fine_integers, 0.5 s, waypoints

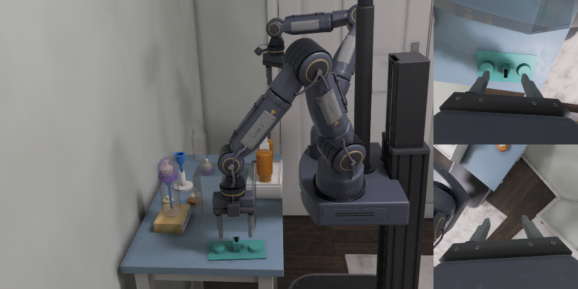R 278 -379 1080, 0 0 -100, 71 -71 0, 70. L 387 371 860, 0 0 -100, -100 -9 0, 71. Base. Camera 249 1444 1571, 15 -91 -38, -99 -13 -7
27813,-37911,108036,28995,12037,25,7022,38730,37137,86020,23167,-21186,-1,7069,0,0,0

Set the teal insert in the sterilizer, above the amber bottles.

27823,-37905,108039,28993,12035,18,7021,38651,37109,82964,23173,-21185,0,3469,-18,12,1
